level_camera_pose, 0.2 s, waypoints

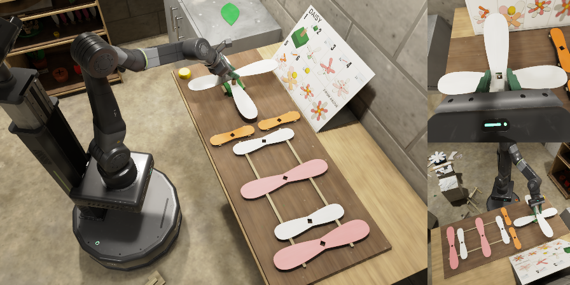R 87 943 977, 64 73 25, 36 0 -93, 35. Base. Camera 1873, 0 83 56, 100 -1 0
R522736494564573525536500407035 B500500500

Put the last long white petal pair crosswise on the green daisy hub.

R522737494564573525536500407000
